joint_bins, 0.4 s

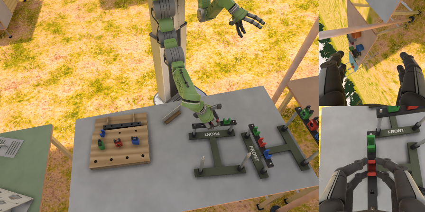R joints 30 19 61 20 70 -116 51, 617 -359 155, 31 41 -85, 78 -62 -2, 13, tips 19 -15 145, 18 14 145, -18 14 145, -18 -15 145. L joints -25 -51 65 129 103 124 147, 404 197 313, 73 26 -63, -66 3 -75, 126, tips 18 74 147, 18 -74 147, -18 -74 147, -18 74 147. Torso joints 742. Base. Camera 914 -895 1139, -48 33 -81, 66 74 -9

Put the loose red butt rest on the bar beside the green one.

128 121 139 130 131 124 132 33 128 113 134 128 149 137 128 150 137 128 107 137 128 127 127 130 129 127 128 255 128 128 128 128 128 128 128 128 128 128 128 128 128 128 128 128
